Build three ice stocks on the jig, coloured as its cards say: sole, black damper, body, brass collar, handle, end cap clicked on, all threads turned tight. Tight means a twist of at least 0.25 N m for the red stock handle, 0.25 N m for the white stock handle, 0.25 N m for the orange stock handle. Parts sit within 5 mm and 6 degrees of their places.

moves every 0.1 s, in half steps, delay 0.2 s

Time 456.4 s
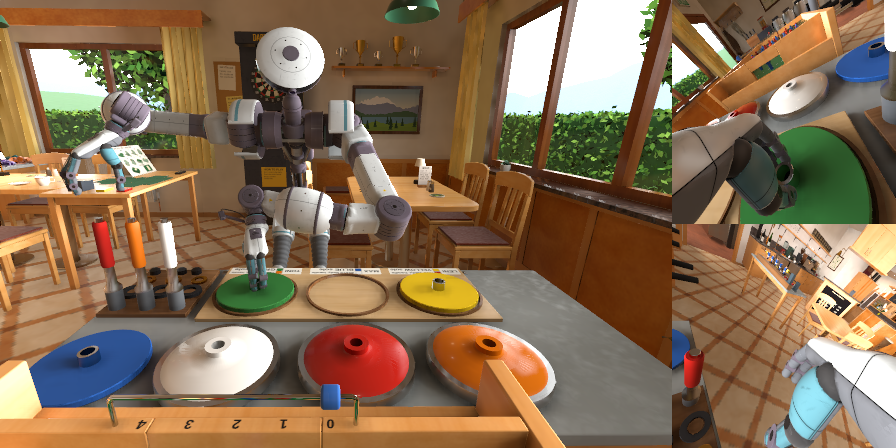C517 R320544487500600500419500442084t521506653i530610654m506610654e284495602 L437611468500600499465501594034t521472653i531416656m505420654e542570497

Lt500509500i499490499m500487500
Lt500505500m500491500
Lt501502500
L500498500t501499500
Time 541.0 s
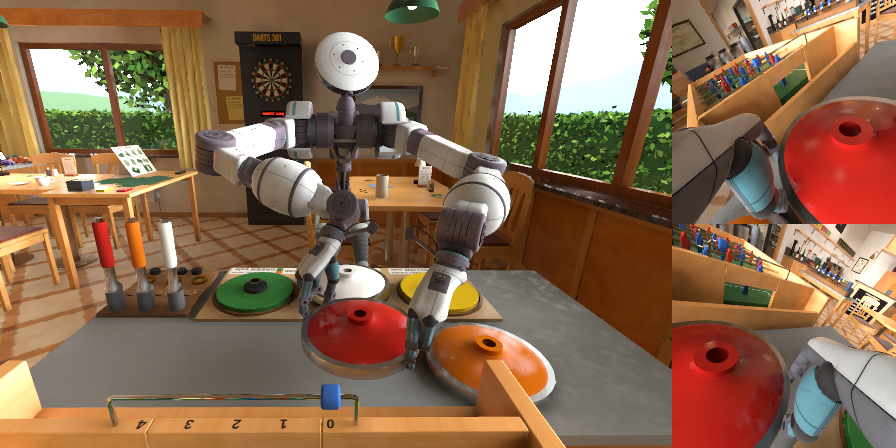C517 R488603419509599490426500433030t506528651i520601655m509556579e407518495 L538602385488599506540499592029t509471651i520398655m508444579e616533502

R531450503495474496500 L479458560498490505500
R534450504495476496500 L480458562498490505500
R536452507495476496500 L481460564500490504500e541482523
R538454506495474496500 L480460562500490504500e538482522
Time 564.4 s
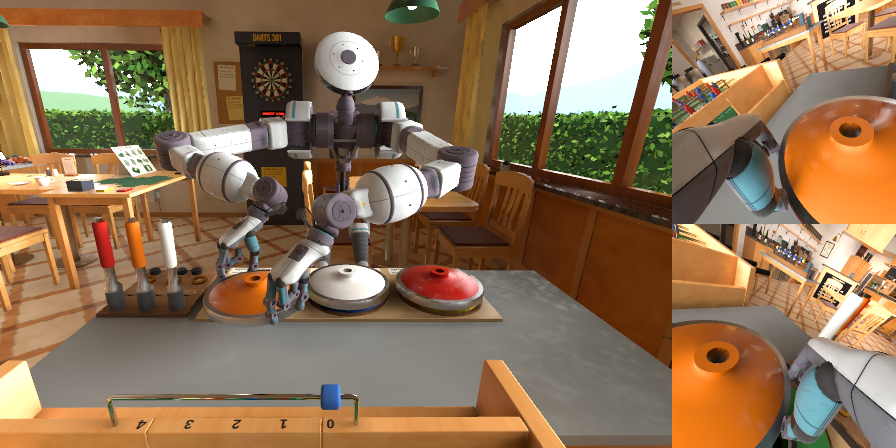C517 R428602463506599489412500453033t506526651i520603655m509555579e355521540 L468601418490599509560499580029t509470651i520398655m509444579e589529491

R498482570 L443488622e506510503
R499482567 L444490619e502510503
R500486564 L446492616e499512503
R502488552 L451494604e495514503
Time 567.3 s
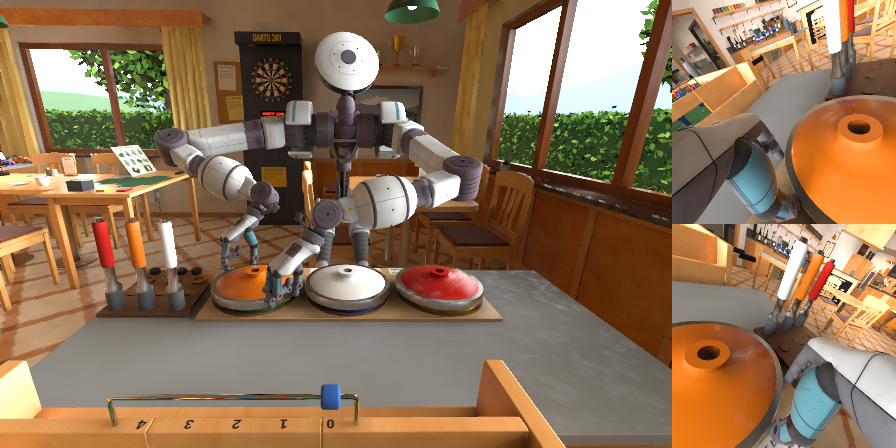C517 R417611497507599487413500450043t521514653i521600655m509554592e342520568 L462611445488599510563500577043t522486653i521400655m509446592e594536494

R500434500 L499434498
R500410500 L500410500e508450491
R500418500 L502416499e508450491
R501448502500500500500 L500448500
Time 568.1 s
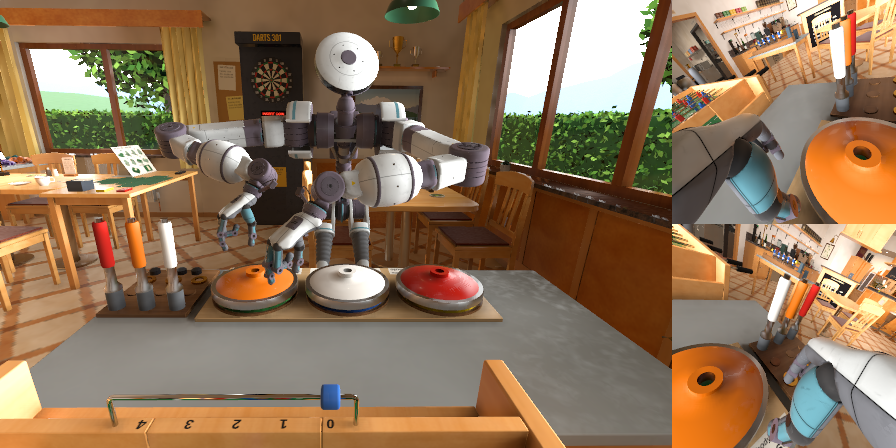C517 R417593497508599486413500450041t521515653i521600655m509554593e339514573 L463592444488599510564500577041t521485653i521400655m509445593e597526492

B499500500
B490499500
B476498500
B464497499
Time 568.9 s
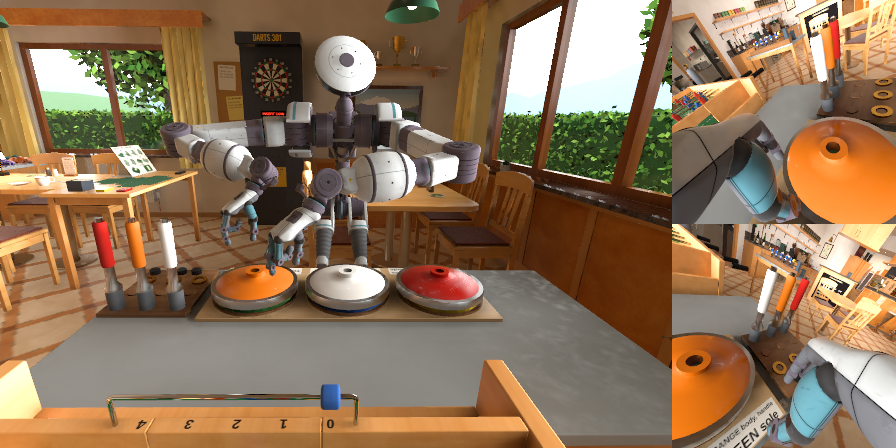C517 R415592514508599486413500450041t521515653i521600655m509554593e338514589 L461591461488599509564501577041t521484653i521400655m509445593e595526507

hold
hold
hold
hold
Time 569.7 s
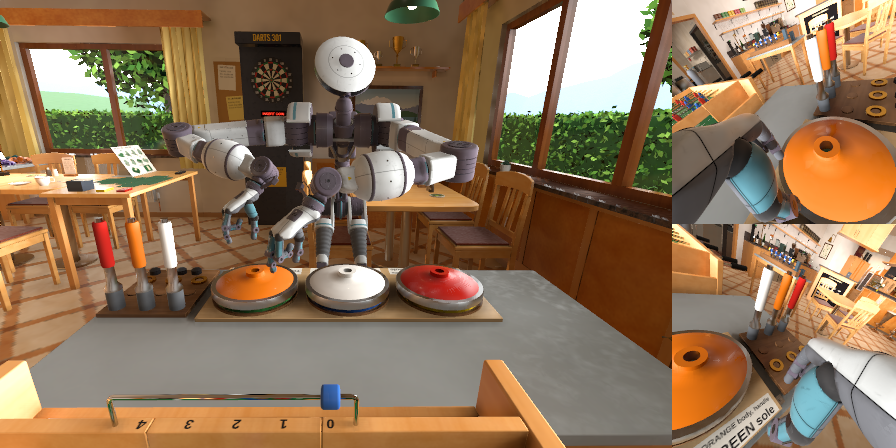C517 R415593513508599486413500450041t521515653i521600655m509554593e338514589 L461592459488599510564500577041t521484653i521400655m509445593e595526508

hold
Rt500499500i500503500
Rt500491501i500511501
Rt500481501i500521500
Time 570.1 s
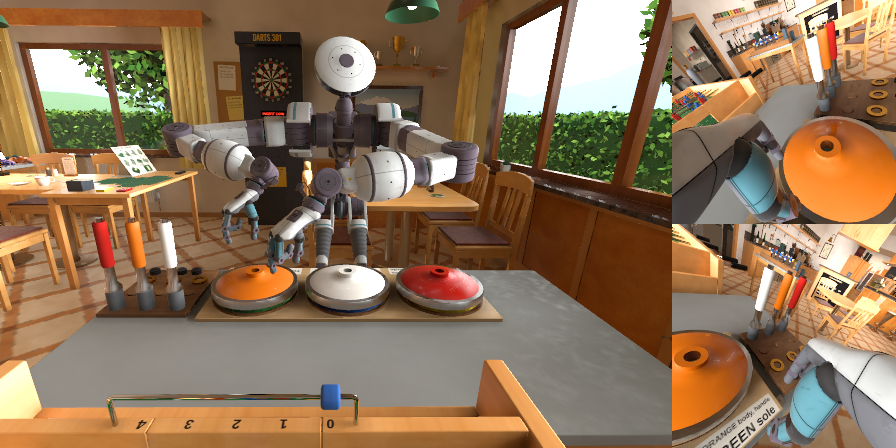C517 R415593513508599486413500450042t521515653i521601655m509554593e338514589 L461592459488599510564500577041t521484653i521400655m509445593e595526508

Rt501480500i500522499
Rt500482497
Rt500489497i500508498
Ri500504499
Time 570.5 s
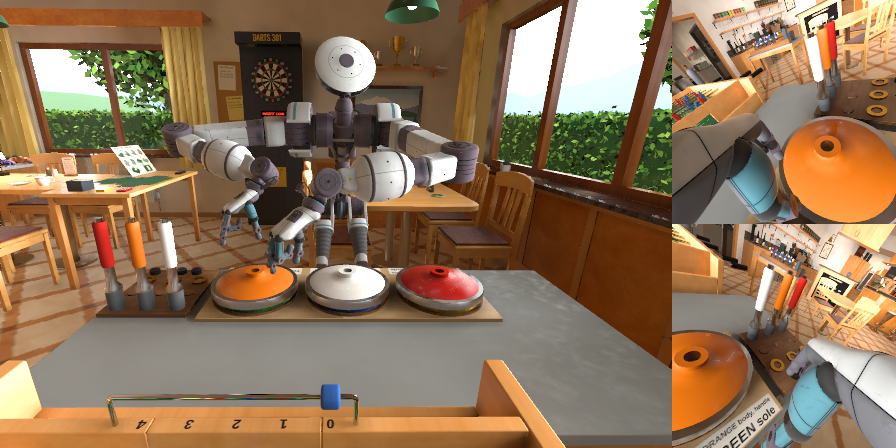C517 R415593513508599486413500450077t522493654i521625654m509554593e338514589 L461592459488599510564500577041t521484653i521400655m509445593e595526508

hold
Rt500499500
hold
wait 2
Lt500501500i500498500m500500502
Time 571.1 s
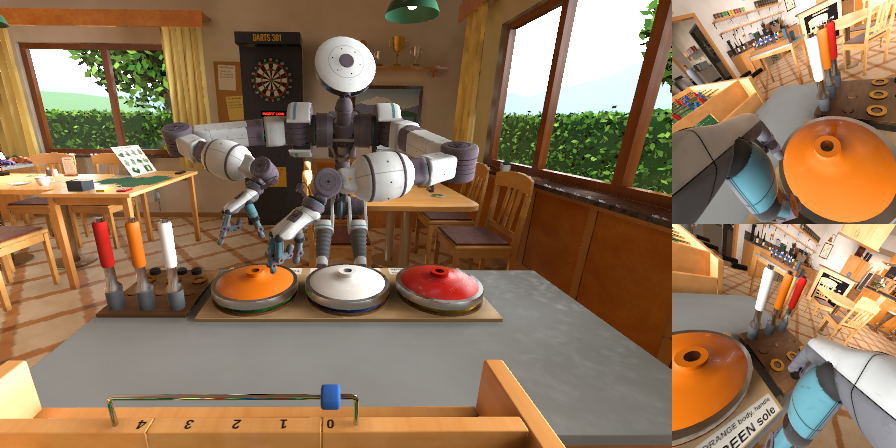C517 R415593513508599486413500450085t521486652i521629653m509554593e338514589 L461592459488599510564500577041t521484653i521400655m509445593e595526508

Lt500508501i502490501m499499516
Lt500518501i505484501m498483542
Lt500521500i506477499m497446555
Lt501518498i506484499m498436540
Lt500512497i504489498m500451515
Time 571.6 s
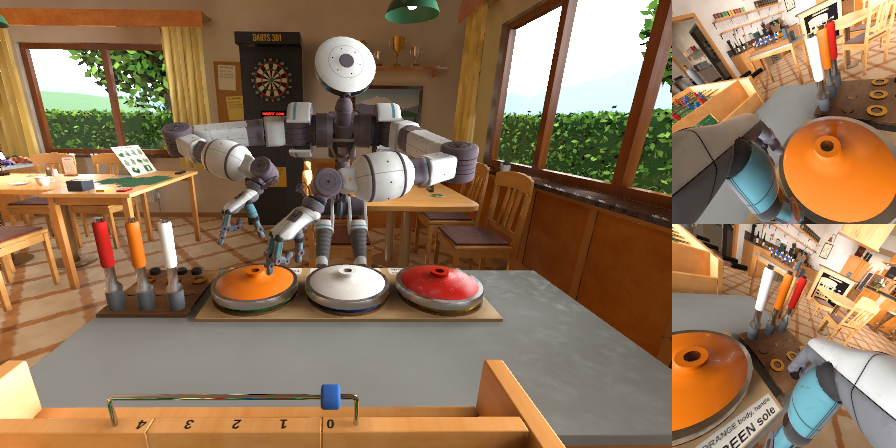C517 R415593513508599486413500450085t521486652i521629653m509554593e338514589 L461592459488599510564500577078t521502654i526382656m506426639e595526508

Lm500476501
Lt500503499i501497499m500487500
hold
hold
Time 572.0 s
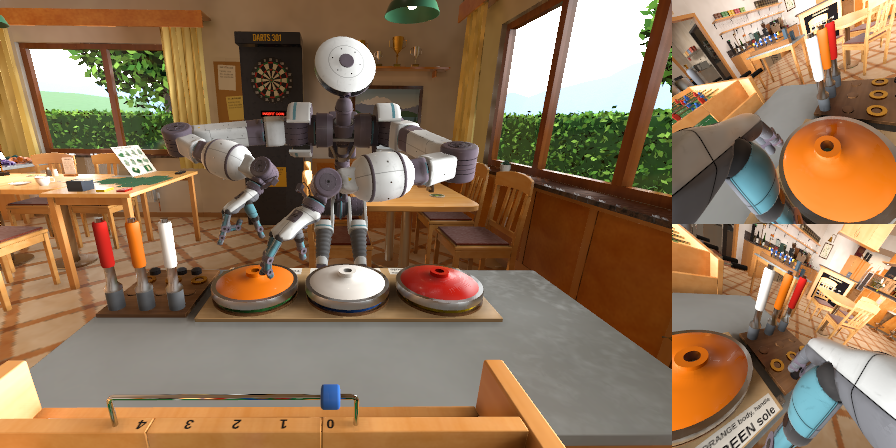C517 R415593513508599486413500450085t521486652i521629653m509554593e338514589 L461592459488599510564500577119t521513652i530371654m506374654e595526508

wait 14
R494504494t500507502i500499501 L513498502500496500500t500493502i500502501m500501500
R486506487503498501500t500510502i500496502 L528494505499492498500t500489502i500505501m500505500
R476510477504498502500t500512501i500493501 L547490506499488498500t500487501i500508500m500508500
R467510470505496504500t500511500i500490501 L562484508499486498500t500488500i500509500m500510500
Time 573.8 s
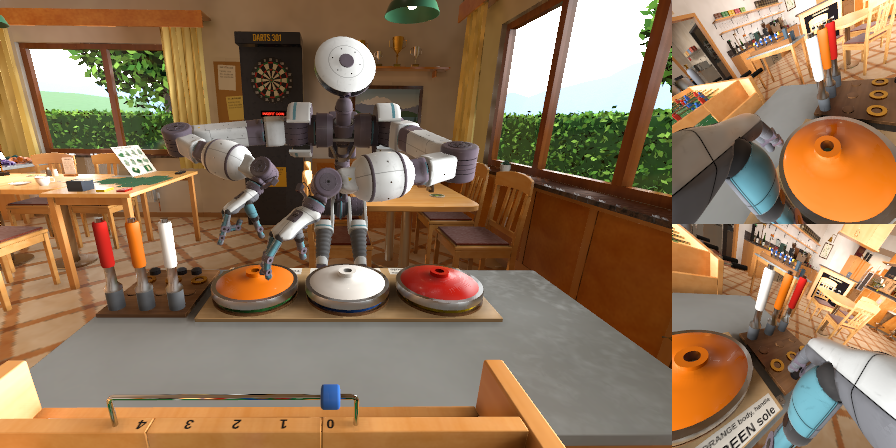C517 R415593512508599487413500450081t521490653i521628653m509554593e338514589 L463592459488599510562500578117t522510653i530373655m506371655e597526508

R458516462505496504500t500510499i500490500 L580482512499486498500t500490500i500509500m500510500e569484525
R450520457506496503500t500510500i500492499 L593480514499484498500t500490500i500510500m500510500e581482533
R445522451505496502500t500509499i500492499 L605476514499484498500t500490500i500510500m500511500e586478538
R442524450504496502500t500509494i500491500 L609474514501484497500t500489500i500510500m500511500e587480545
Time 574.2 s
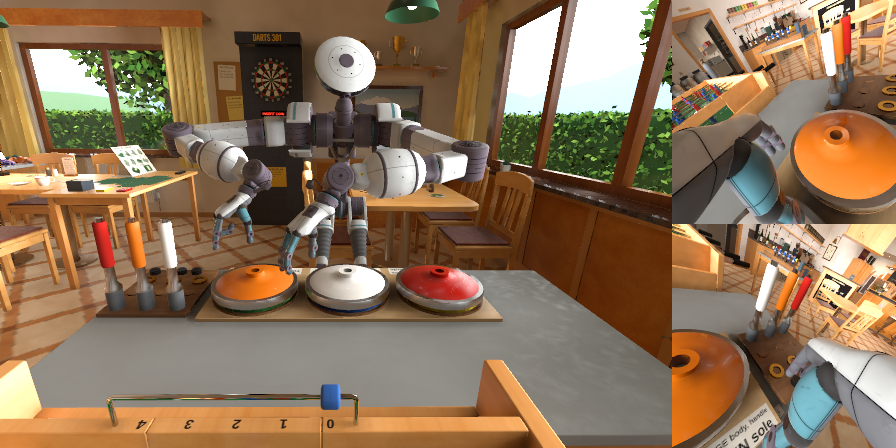C517 R407596506506599491415500448059t522505653i521615655m509554593e338514590 L476589461488599507555500584090t522494653i530386655m506383654e611524513

R441526448503496505500t501511487i500490496 L612474515500484496500t500490500i500510500m500511500e588478549
R442528450505498504500t502509485i501490490 L610476516500484496500t500491500i500511500m500510500e582478552
R448528453505498504500i501495492 L610476516501484497500t500499500i500509500m500510500e584480558
R456526458504496502500i501497492 L611474513501484497500t500499500i500504500m500505500e581478562
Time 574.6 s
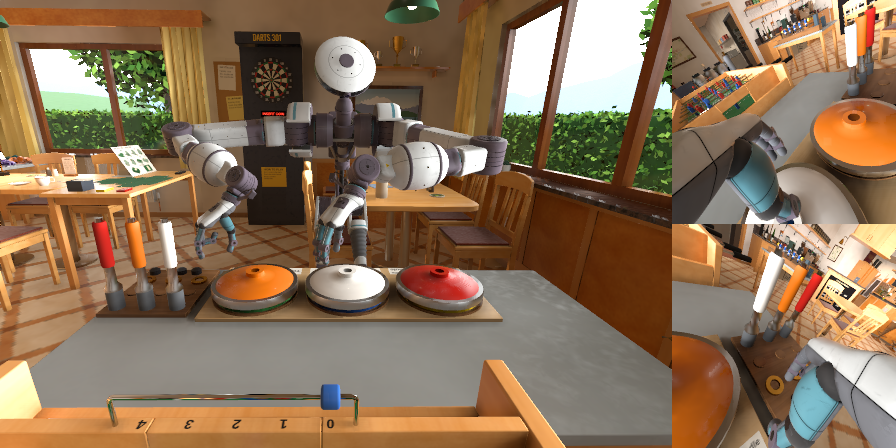C517 R395601496503600495416500445038t522519644i522602652m509554593e338514590 L499583464489599505544501590063t522481653i530399655m506398655e629520523

R469526469505496504500i501498496 L612476515501484497500t500498500i500503500m500504500e579478566
R477522481503496505500i501497494 L612474515501484497500t500501500m500501500e576476569
R490516490502498503500 L612474515500484496500t500497499i500504499m500502499e570478571
R495510496501498502500 L610474516500484496500t500499500i500500499m500501500e567480574
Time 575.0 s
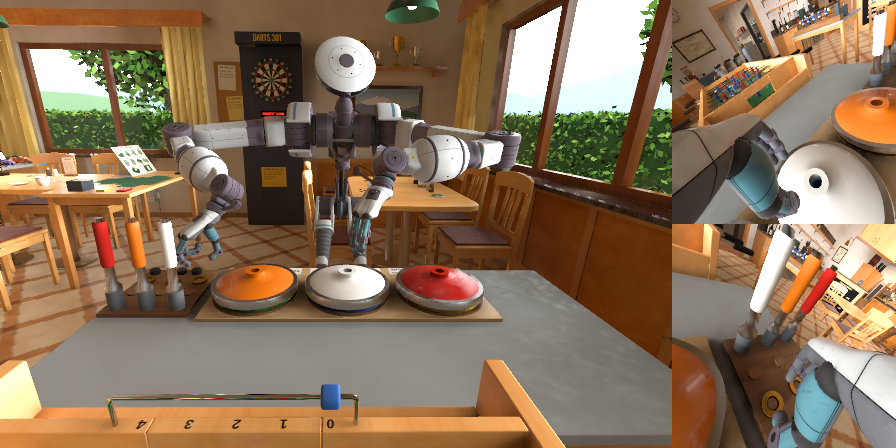C517 R387607488502600499418501443033t524522637i523596642m509554593e338515587 L521579467489599503534501594053t522479653i530406655m506405655e645516537

L610476516501484497500t500497500i500501500e561478576
R500502500 L609476514501484497500t500499500i500498500e558478578
L609474514501484497500e555482581
L609474514501484497500i500499500e552480583
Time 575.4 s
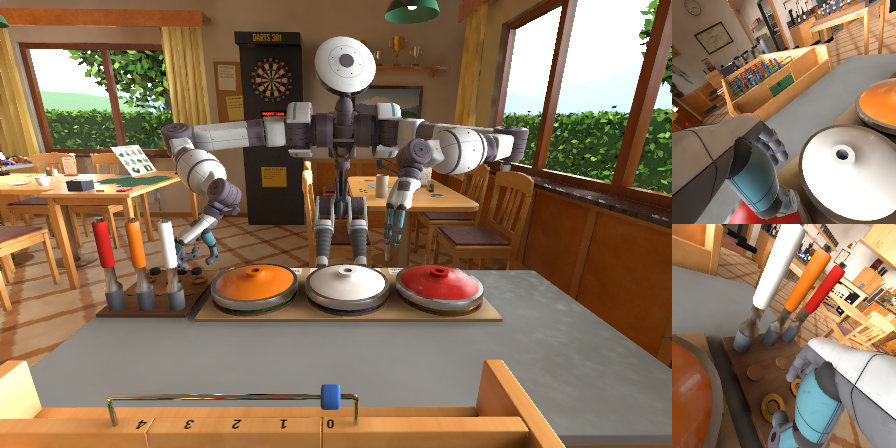C517 R386609487500600500418500442032t524522636i524594638m509554593e339515587 L544573470491600502523501597050t522477653i530408654m506406654e659512553

L612476515501484497500
R500500500 L612476515500484496500
L612474515500484496500
L610474516501484497500
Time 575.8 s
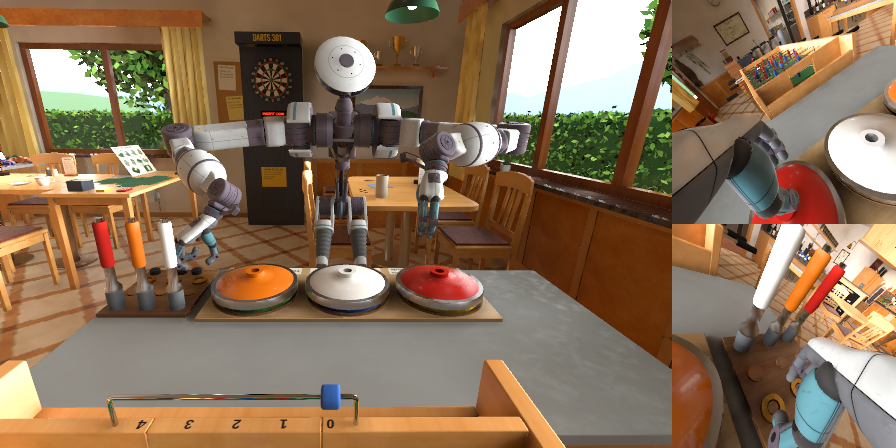C517 R386609487500600500418500442032t524522636i524594638m509554593e339515587 L567568473492600500511501599050t522477653i530407654m506407654e669508571

L609474514501484497500
L609476514502484496500
L609474514502484496500
L612476515501482497500
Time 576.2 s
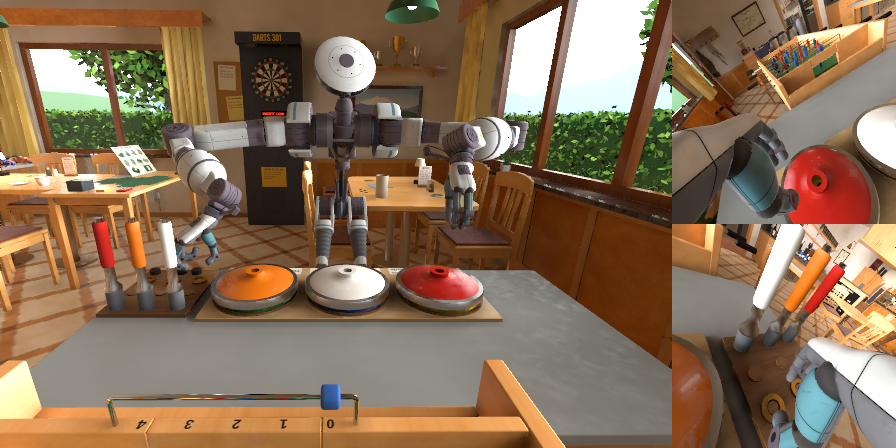C517 R386609487500600500418500442032t524522636i524594638m509554593e339515587 L590563476494600499500501600050t522477653i530407654m506407654e675507588

L612476515500482496500
L610476516500484496500
L609474514501484497500
L609474514501484497500
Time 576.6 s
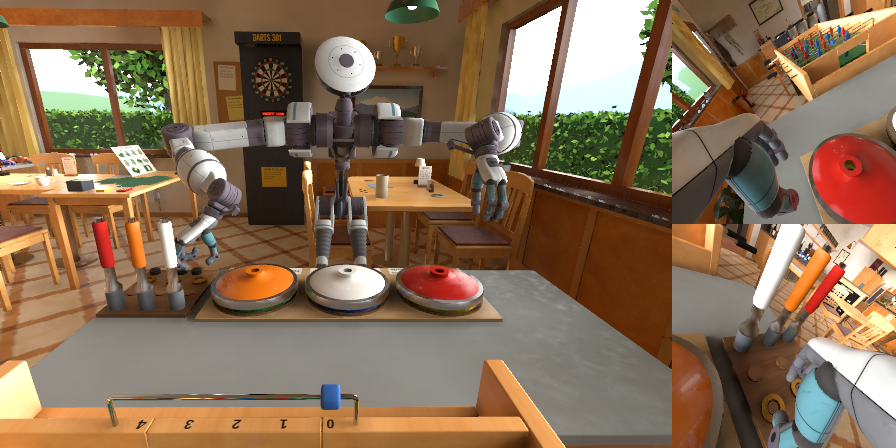C517 R386609487500600500418500442032t524522636i524594638m509554593e339515587 L613558479497600499488500599050t522477653i530407654m506407654e678505603

L606476513501484497500
L599478513501484497500
L585482512501484497500
L568484510501484497500
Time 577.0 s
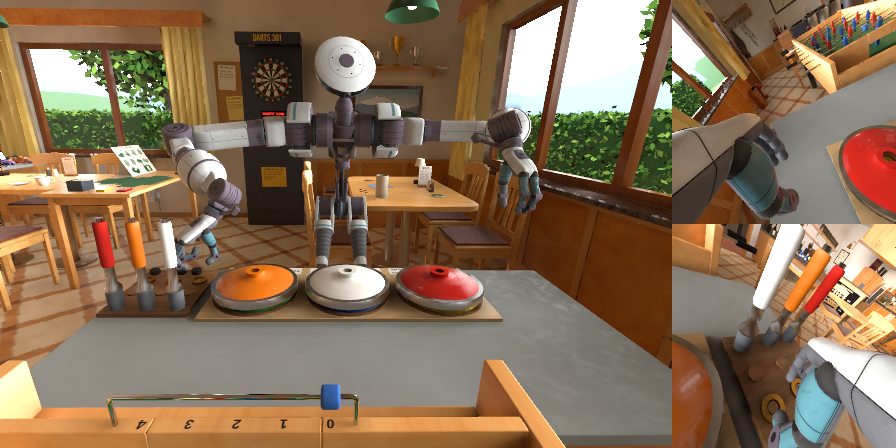C517 R386609487500600500418500442032t524522636i524594638m509554593e339515587 L635553482498600499477500597050t522477653i530407654m506407654e679504614

L547488506501486497500
L531492503501490497500
L517496502
L507500501501498497500
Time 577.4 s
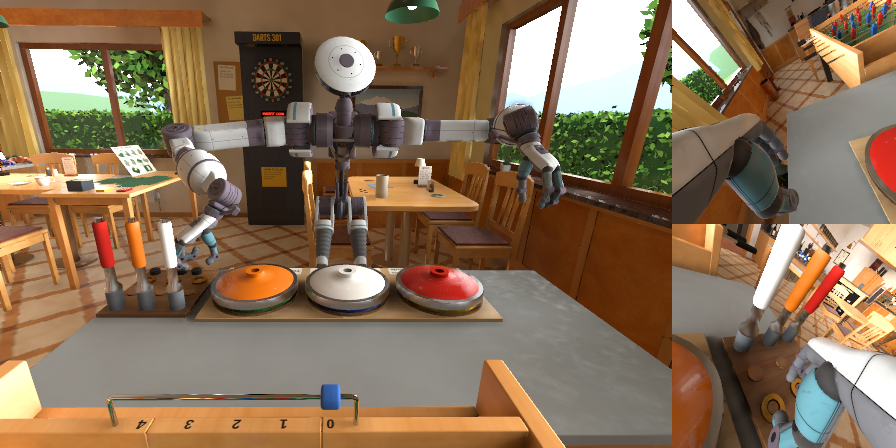C517 R386609487500600500418500442032t524522636i524594638m509554593e339515587 L647550483499600500467500594050t522477653i530407654m506407654e679503617

hold
hold
hold
hold
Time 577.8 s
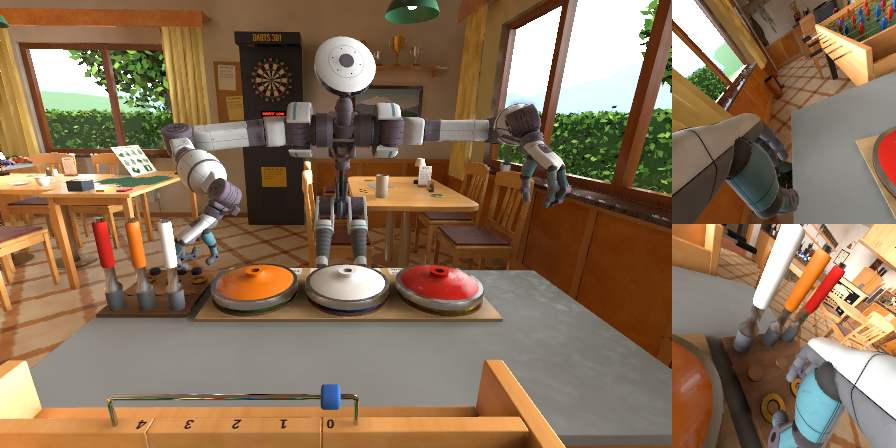C517 R386609487500600500418500442032t524522636i524594638m509554593e339515587 L649550484500600500466500594050t522477653i530407654m506407654e679503617

R500510500
R499520503
R499534503
R500542500
R501546502
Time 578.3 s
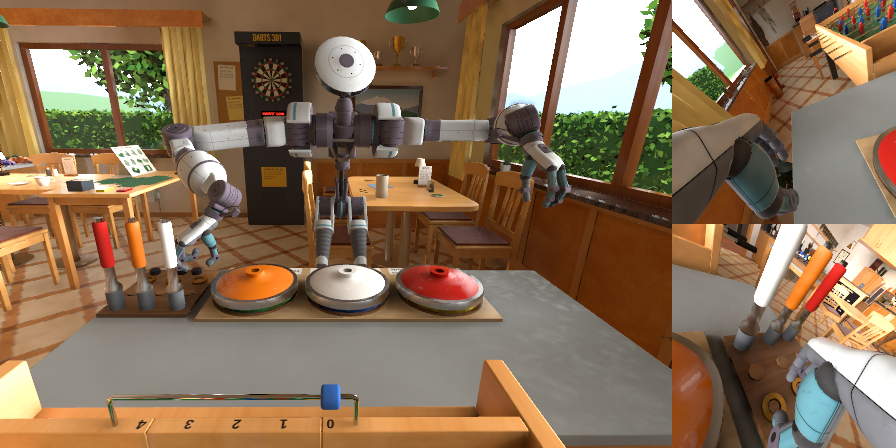C517 R386611487500600500418500442032t524522636i524594638m509554593e339516586 L649550484500600500466500594050t522477653i530407654m506407654e679503617

R500540500
R498532501
R500522500t500501497i500498497
R500514500t500505497i501495497
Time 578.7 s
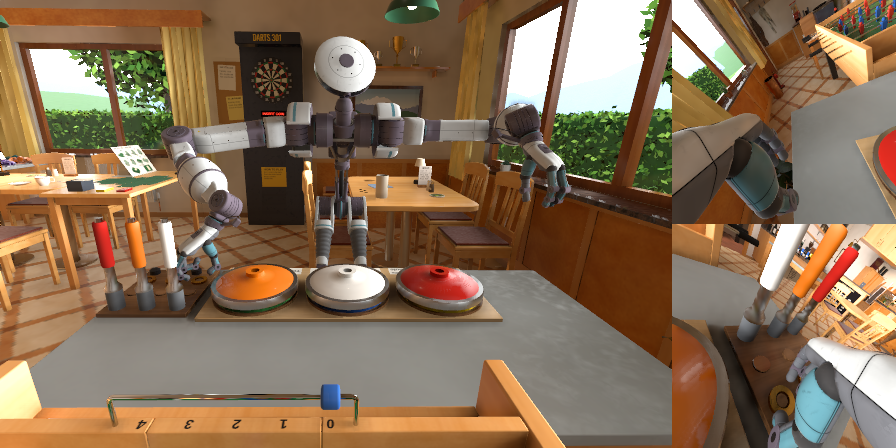C517 R386620487500600500418500442032t524522636i524594638m509554593e340519584 L649550483500600500466500594050t522477653i530407654m506407654e679503617

R500508500t500508498i501492498
R500506500t501509499i501496499
Rt500498501i500499499
Rt501500500i501496498m500500498
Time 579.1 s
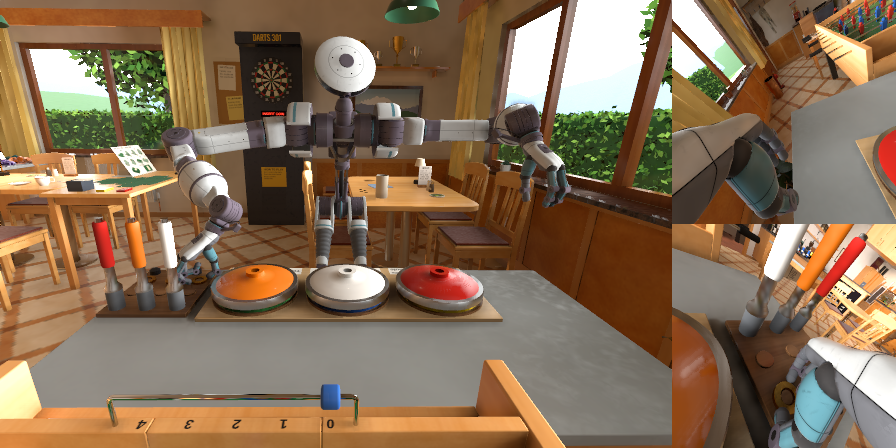C517 R386623487500600500418500442025t523526634i525590636m509554593e340520583 L649550484500600500466500594050t522477653i530407654m506407654e679503617

R500500500i501495498m500499496
R500496500t501504498i501494499
R500492500m500500496
R500490500t500505498m500500496
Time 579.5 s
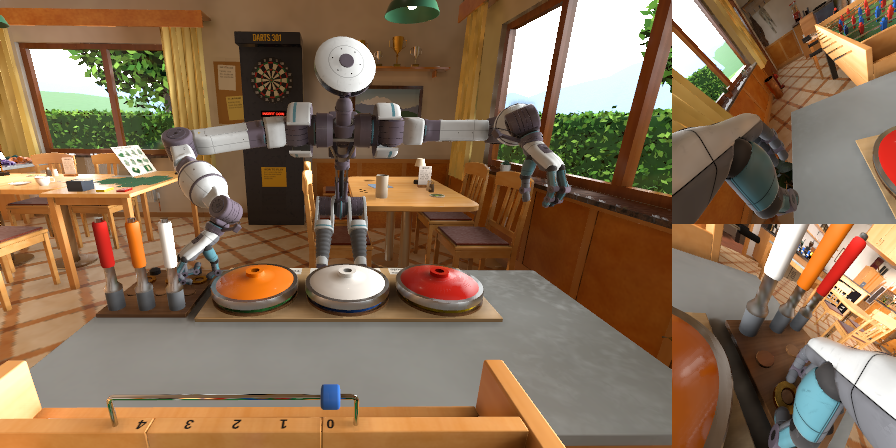C517 R386623487500600500418500442025t524525634i525588634m509554590e340520583 L649550483500600500466500594050t522477653i530407654m506407654e679503617

R500486500t500505498i500495499m500500496
R500484500t500505499m500500496
R502484499t500506498i501493498
R507490492i501492498m500501497
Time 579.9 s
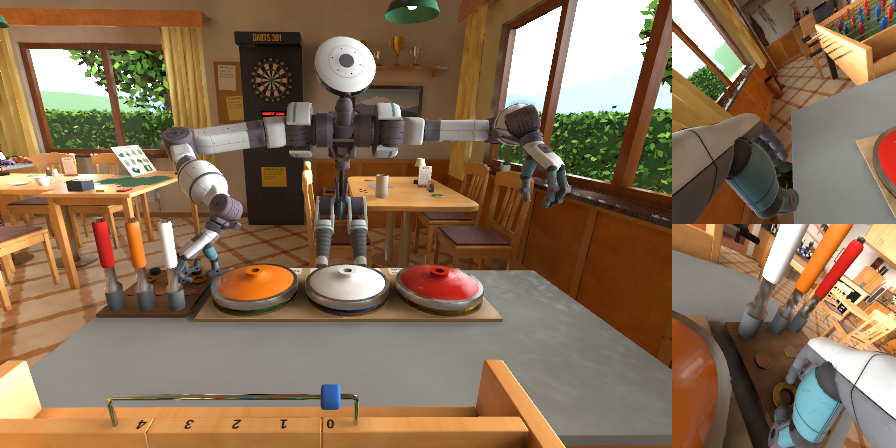C517 R386620487500600500418500442023t524527633i525588635m509554585e340519584 L649550483500600500466500594050t522477653i530407654m506407654e679503617

R510498485t500505498i501494498
R510506485t500502499i500498499m500500501 L500500500
R507510492t500499500i500500499
R504508495i500501500
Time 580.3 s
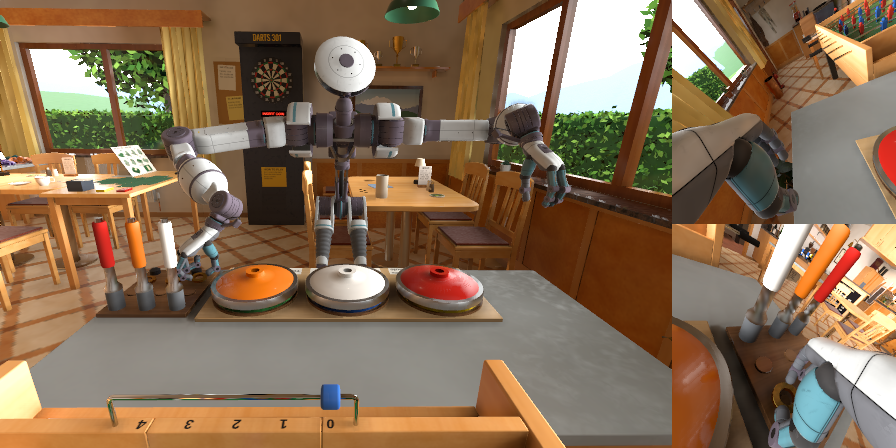C517 R387619486500600500418500442024t524527634i525588636m509555582e341519582 L649550484500600500466500594050t522477653i530407654m506407654e679503617

R502506499t500498500
R502504499t500497500i500504500m500500503
R501504497t500496503i499506502m500500506
Rt500497502m500500507
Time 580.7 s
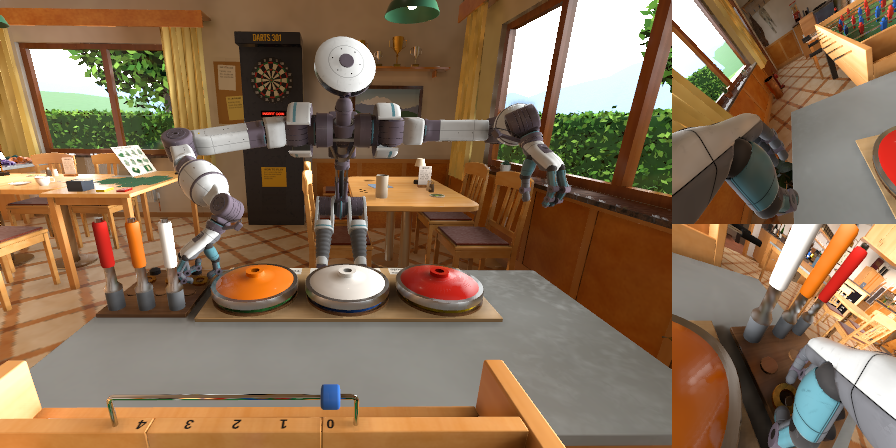C517 R388621485500600500418500442025t524526634i525589635m509554584e341520581 L649550484500600500466500594050t522477653i530407654m506407654e679503617

Rm500500505
Rm500500503
hold
Rt499500500
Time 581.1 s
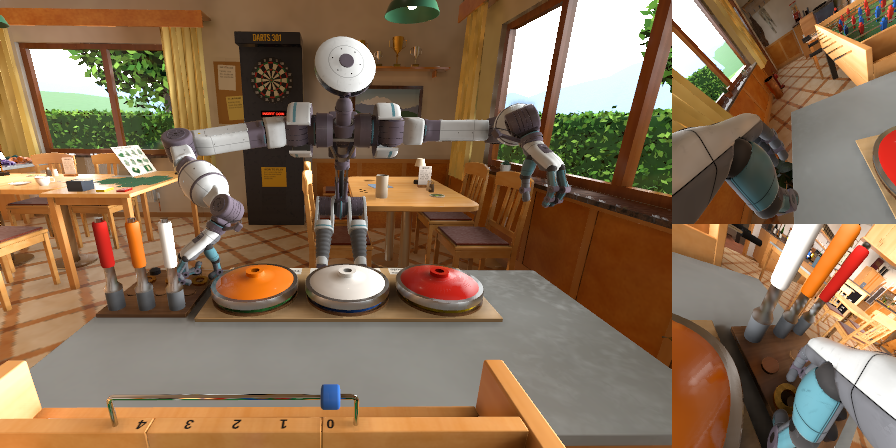C517 R388621484500600500418500442031t524522635i524594637m509554592e341520581 L649550484500600500466500594050t522477653i530407654m506407654e679503617

R498504501m500501501
R495506503t500502498i500498498
R495510503t501505498i501495498
R498510501t500509498i501492498
R500510500t500499500i501496499
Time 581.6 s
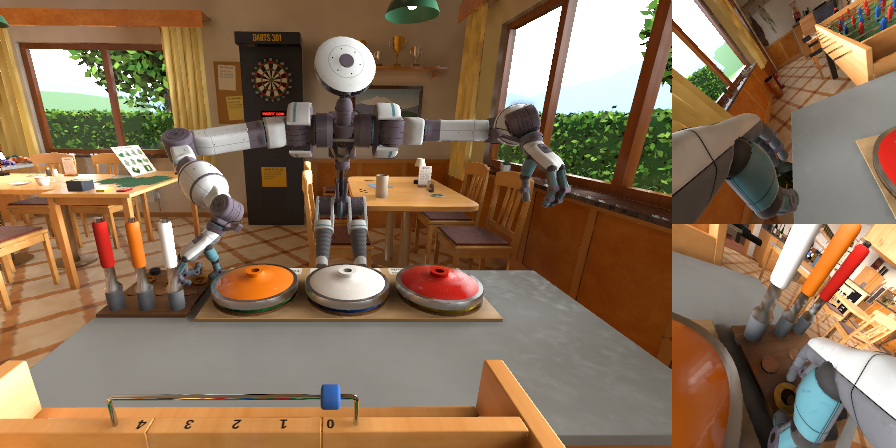C517 R387622485500600500418500442030t524523634i524593636m509555593e341521581 L649550484500600500466500594050t522477653i530407654m506407654e679503617

Rt500498501i500499499
Rt500501500i500497499m500500498
Rt501506500i501495499m500499496
Rt501506499i501494499
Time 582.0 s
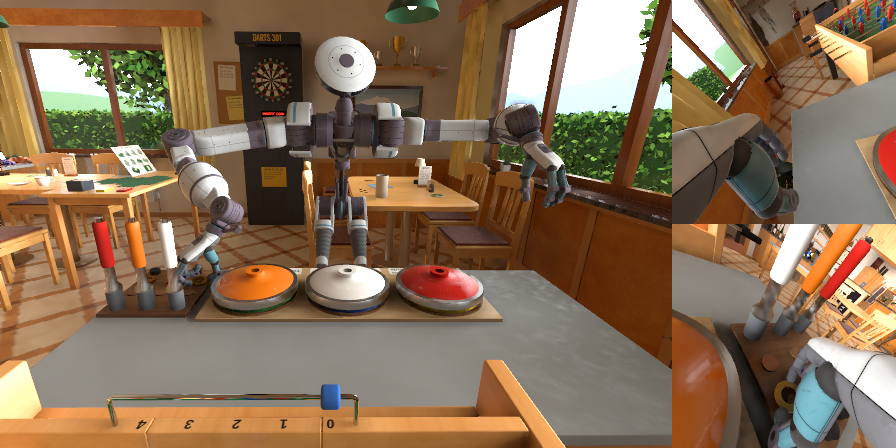C517 R387623485500600500418500442027t524525634i525589635m509555592e341521581 L649550484500600500466500594050t522477653i530407654m506407654e679503617

Rt501508498i501493499m500500496
Ri501493499m500500496
Rm500500496
Rt501507498m500500496
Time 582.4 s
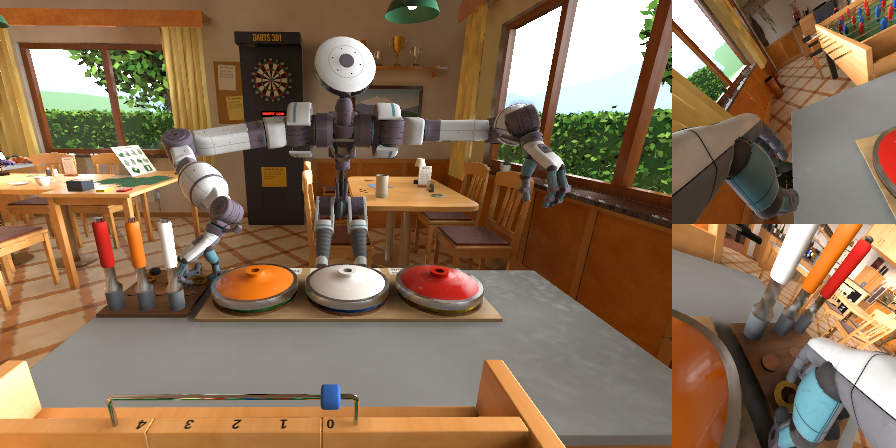C517 R387623485500600500418500442025t524526634i525588635m509554587e341521581 L649550484500600500466500594050t522477653i530407654m506407654e679503617

R500498500
R500490500500498500500m500500496
R500474500500496500500e495484507
R502456499499494498500m500501497
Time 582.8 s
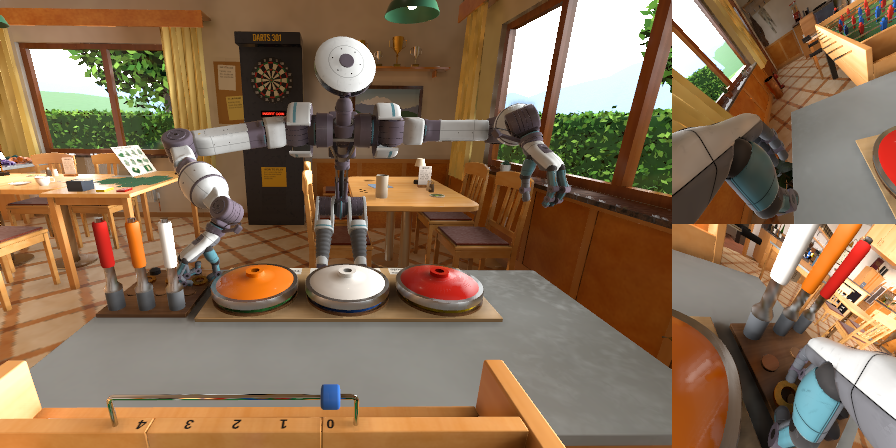C517 R387622485500600500419500442024t525527633i525588635m509554582e341521581 L649550484500600500466500594050t522477653i530407654m506407654e679503617

R504434500497494499500
R510416501497496499500
R527400499499496498500
R545398498499494498500
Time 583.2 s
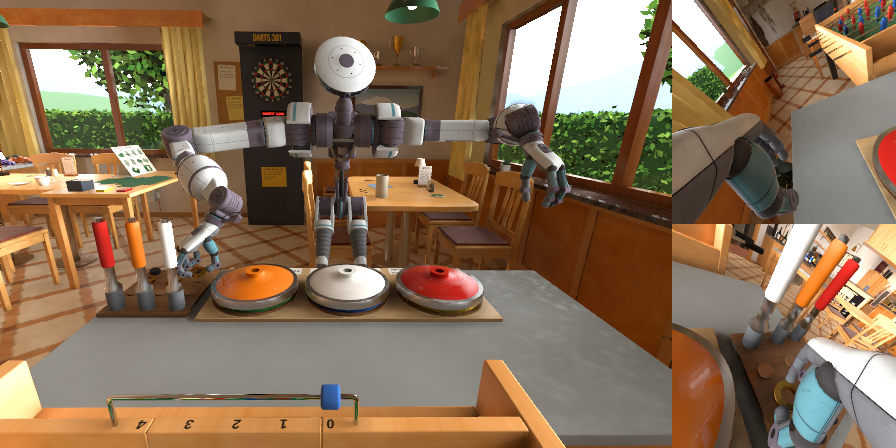C517 R388610485501600498421499439025t525527633i525588636m509555580e339516585 L649550484500600500466500594050t522477653i530407654m506407654e679503617

R569410496499494498500
R588428494499494498500e516490452
R606450493499494498500e525498431
R613468493e530504419
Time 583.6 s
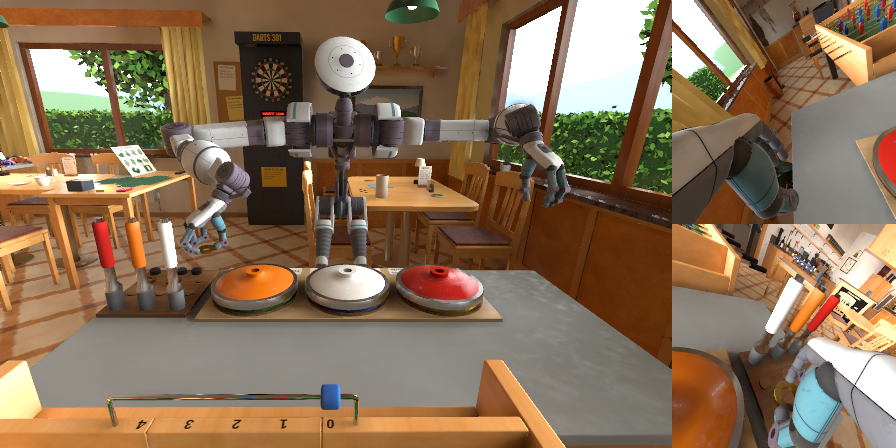C517 R401592484502600497423500436025t525527633i525588636m509555579e340513582 L649549484500600500466500594050t522477653i530407654m506407654e679503617

R618486493499496498500e542512407
R620496492499494498500
R620502492499494498500
R618502493499494498500
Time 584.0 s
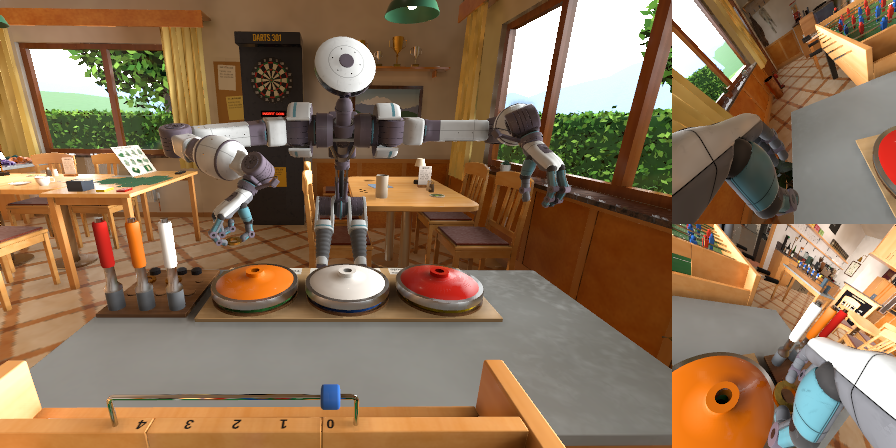C517 R425588482503600495425499433025t525527633i525588636m509555579e348515564 L649550484500600500466500594050t522477653i530407654m506407654e679503617

R618502493499494498500
R619502495499494498500e571514407
R621502494499496498500
R620500492497496499500
